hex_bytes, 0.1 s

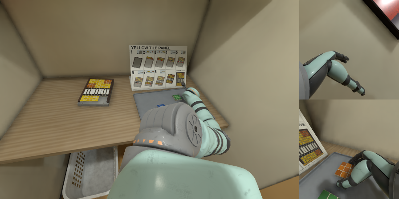R 323 546 674, -19 75 64, 96 0 29, 40, tips 13 3 105, 13 76 105, 5 37 63. L -360 412 -300, -64 -17 75, 70 25 66, 81, tips 13 10 103, 18 -89 104, 3 -89 105. Base. Head -78 41. Camera 1402, 6 67 74, 100 -10 0

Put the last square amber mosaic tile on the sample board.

8008008008008008009A68028408008027C1800800800800800800800800800800000800800800800800800800800800800800800800800
